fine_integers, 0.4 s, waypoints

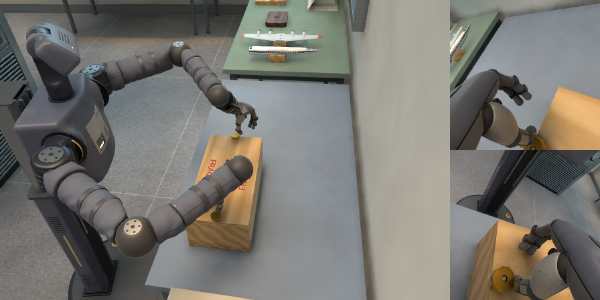R 472 -202 157, 0 0 -100, -84 54 0, 39, tips 13 23 123, 24 77 125, 6 77 125, -10 40 66, -22 39 59. L 601 165 163, 1 0 -100, -73 -69 0, 39, tips 10 -23 124, 24 -77 126, 6 -77 125, -10 -41 66, -22 -39 59. Base. Camera 571 -973 1054, -4 75 -66, 100 -1 -7
47190,-20168,15685,15123,-27524,-17,3922,1282,2280,12344,2405,7719,12516,600,7684,12476,-1016,4019,6615,-2152,3869,5937,60126,16477,16322,-28863,12392,-157,3904,1032,-2303,12365,2409,-7710,12555,591,-7705,12521,-1000,-4058,6556,-2174,-3917,5932,0,0,0

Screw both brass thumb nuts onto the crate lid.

48447,-23406,15704,15163,-27563,-36,4607,1496,1535,12408,2401,7663,12513,597,7688,12472,-1027,3997,6578,-2122,3859,5933,56025,14385,15860,-28788,12586,-31,6449,1511,168,12203,2406,-7715,12553,592,-7698,12523,-1004,-4062,6478,-2154,-3911,5930,-23,0,-34
